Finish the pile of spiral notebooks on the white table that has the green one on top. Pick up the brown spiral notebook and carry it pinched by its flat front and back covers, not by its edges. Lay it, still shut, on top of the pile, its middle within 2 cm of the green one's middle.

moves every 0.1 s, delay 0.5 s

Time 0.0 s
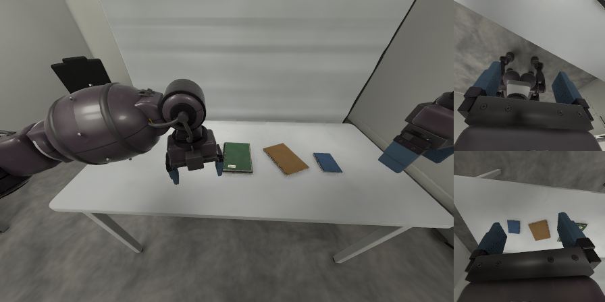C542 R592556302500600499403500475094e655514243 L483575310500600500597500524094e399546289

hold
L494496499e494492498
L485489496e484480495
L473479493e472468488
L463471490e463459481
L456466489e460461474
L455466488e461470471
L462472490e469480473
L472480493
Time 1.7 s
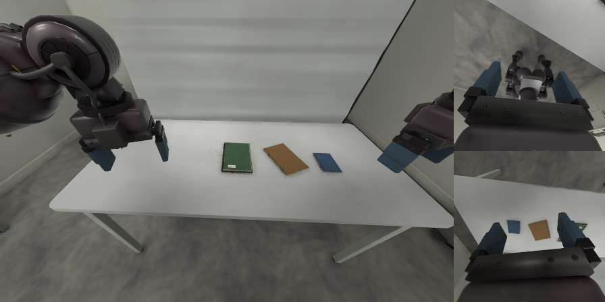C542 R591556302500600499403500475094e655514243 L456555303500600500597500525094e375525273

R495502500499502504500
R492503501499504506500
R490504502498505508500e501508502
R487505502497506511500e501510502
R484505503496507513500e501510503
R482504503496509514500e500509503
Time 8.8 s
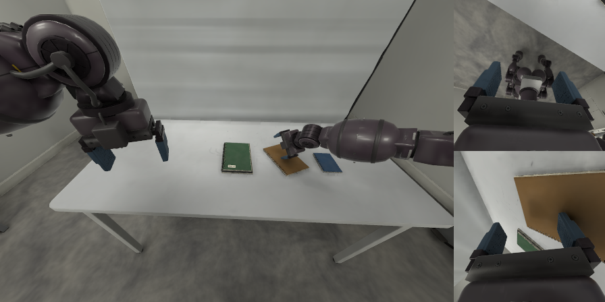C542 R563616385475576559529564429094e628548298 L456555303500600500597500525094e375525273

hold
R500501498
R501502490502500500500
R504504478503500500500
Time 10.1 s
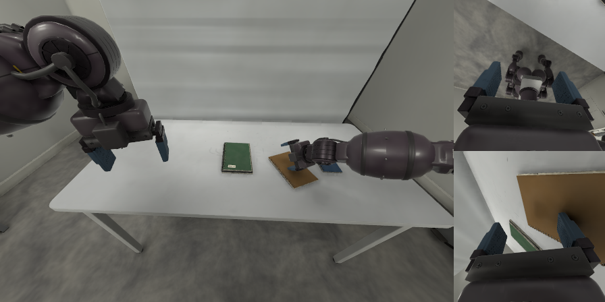C542 R567615363474571566526571434093e639543285 L456555303500600500597500525094e375525273

R512513446503501502500
R511514448502502502500
R511515453502502501500
R510515462
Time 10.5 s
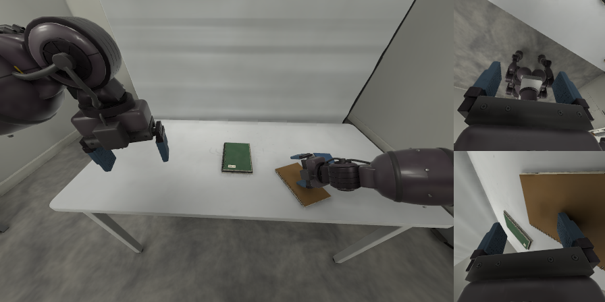C542 R571614344473565571524576440092e646538274 L456555303500600500597500525094e376525273

R509515472499501501500
R507515483
hold
hold
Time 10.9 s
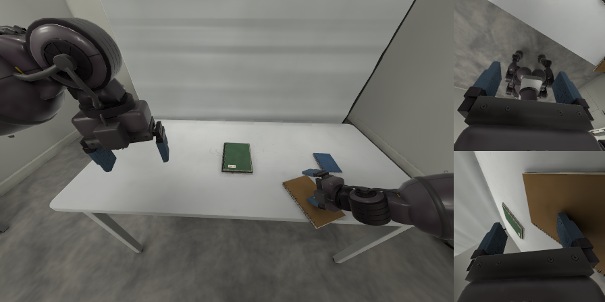C542 R574614326472558577521582446091e651536263 L456556303500600500597500525094e376525273

hold
R505501492494501499500
R506487491
R505479486498501500500e490450520
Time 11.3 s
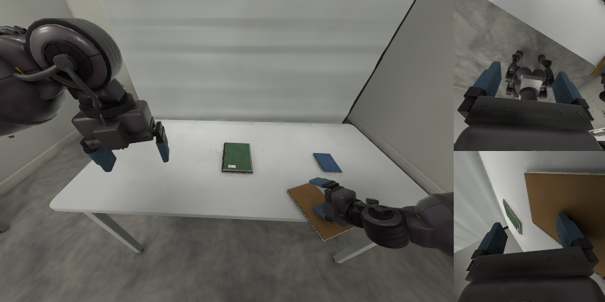C542 R575614320472555578520583448091e652536259 L456556303500600500597500525094e376525273

R505481472507501503500e499471499
R509490455512500505500e510500467
R513495447516500506500e518520440 L501502500
R513497446517500506490
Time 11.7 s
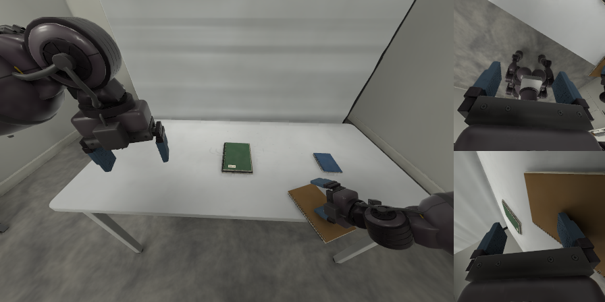C542 R576612317473559576520581444094e651528260 L456555303500600500597500525094e375525273

R511505450518501506500
R510518459519501506468e503547426 L500502500
R507535473519500506500e493561441
R503544485518500506470e488564459 Le500500500
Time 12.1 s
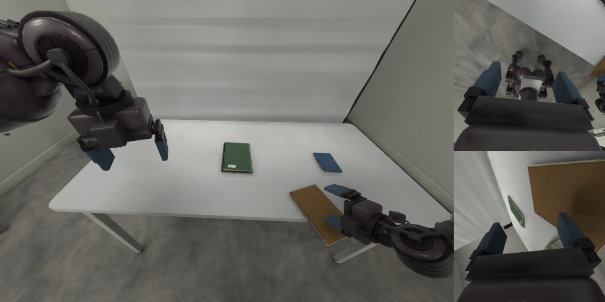C542 R579606303470546583515589456094e653524252 L456554303500600500597500525094e375524273

R501540492514500505500
R500529496510499503500
R500515497
R500506499
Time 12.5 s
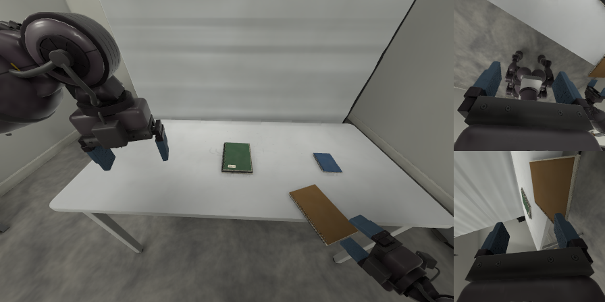C542 R583612287468520593506598481068e656541224 L456555303500600500597500525094e375525273

hold
hold
R501501501500500500500
R502501506
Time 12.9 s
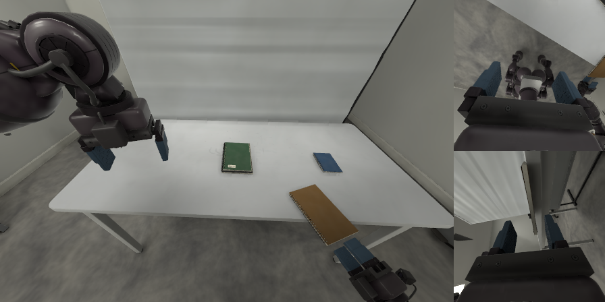C542 R583624284467504594501600496052e651558217 L456555303500600500597500525094e375524273

R503502513501500501500
R505503519502500501500
R506503521502500501500
R505502519502500500500
R504502514
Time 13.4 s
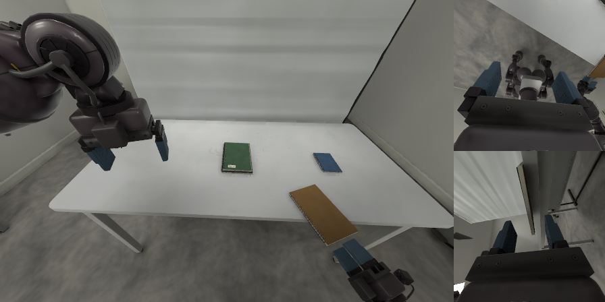C542 R583624285467504594501600496052e651558218 L456555303500600500597500525094e375524273

R502502508501501500500
R501501503
hold
R500500500500500500460
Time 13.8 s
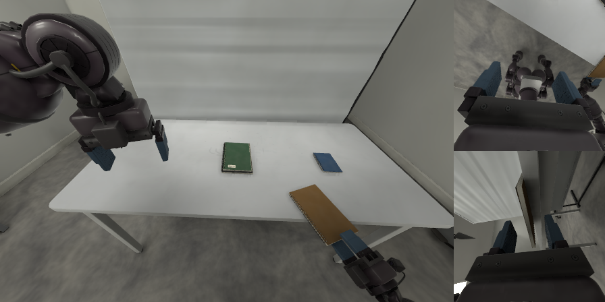C542 R585625293467501594500600499052e651560221 L456555303500600500597500525094e375524273

R500501499500500500460
R500501499500500500460
hold
R500500500500500500461
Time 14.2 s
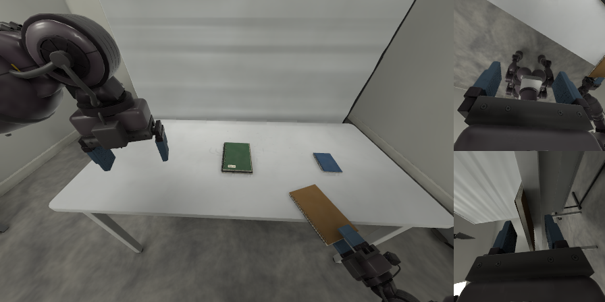C542 R586625295468500595500600500052e651561222 L456555303500600500597500525094e375525273

hold
hold
hold
hold
hold
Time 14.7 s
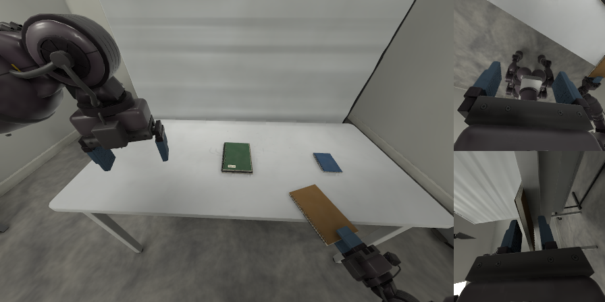C542 R586626295468500595500600500018e651561222 L456555303500600500597500525094e375525273

hold
hold
L500500500
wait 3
R494491505498500499500
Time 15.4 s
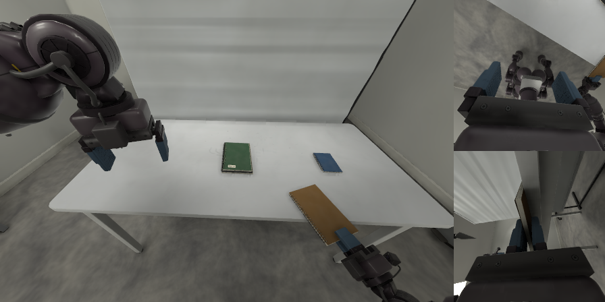C542 R586625295468500595500600500007e651561222 L456555303500600500597500525094e375525273

R488480511497501498500
R478468520497503498500
R471465525497504498500e499504508
R464470532497505499500e494520513
R460480537496505500500e487535521
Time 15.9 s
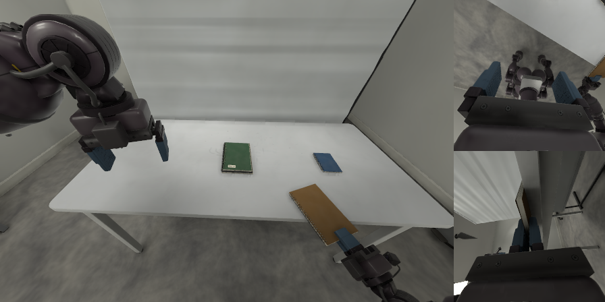C542 R586625295468499595499600500006e651561222 L456555303500600500597500525094e375525273

R457488539495506500500e480546528
R455489539495506499500e476547536
R455490538495506499500e470547542
R456491539495506500500e466545545
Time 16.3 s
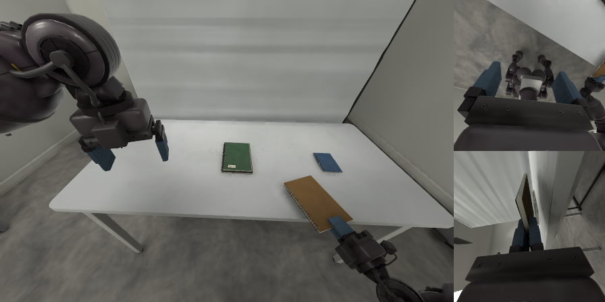C542 R576613303472506596502600495006e650562225 L456555303500600500597500525094e375525273

R456491540495506500500e461542547
R456490539495506499500e456538548
R456489538495506499500e452534548
R457491538495506499500e448529547
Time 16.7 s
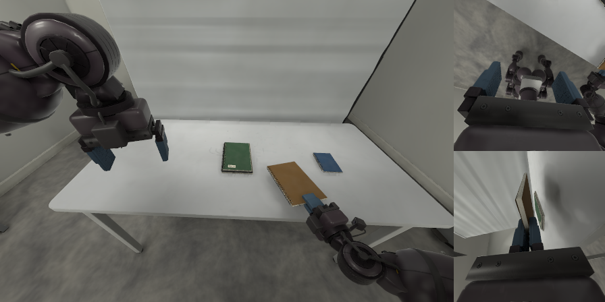C542 R559608319481513597502599487006e641581239 L456555303500600500597500525094e375524273

R456492539495506500500e445524546
R456492539495506500500
R456498537495506500500
R459506536495505500500
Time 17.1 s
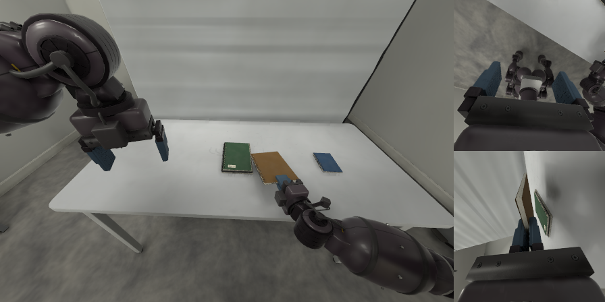C542 R541604335489520597502598480006e623597258 L456555303500600500597500525094e375525273

R466511529496504500500
R476512520497502500500
R488509510499501500500
hold
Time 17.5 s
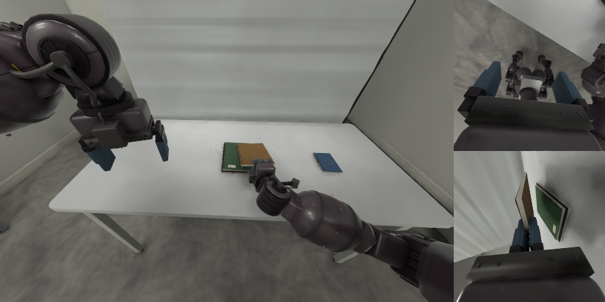C542 R524601351498528596501596472006e600605276 L456555303500600500597500525094e375524273

hold
hold
hold
hold
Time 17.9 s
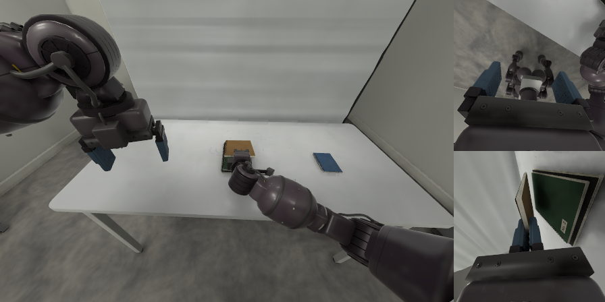C542 R511605361503533594500594467006e586607282 L456555303500600500597500525094e375525273

hold
hold
R501500500
hold
hold
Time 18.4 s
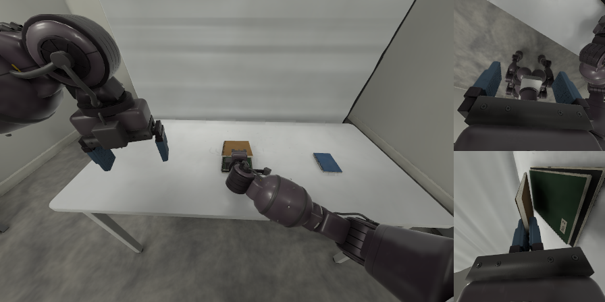C542 R511606362503533594500594467006e586607282 L456555303500600500597500525094e375525273

hold
R501502501501500500500
R501505503501500500534
hold
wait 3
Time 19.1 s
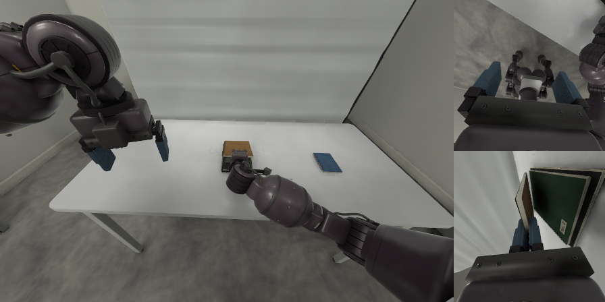C542 R511606362503533594500594467006e587607282 L456555303500600500597500525094e375525273

hold
hold
hold
R500501500499501500500
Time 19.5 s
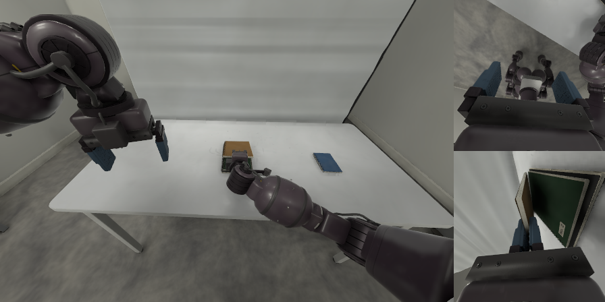C542 R511607362503533594499594467009e587607282 L456555303500600500597500525094e375525273

R500503500496501501500
R500506500492500501500
R500510500486500501500
R500512500483500501500
R500513500481500501500e495496509
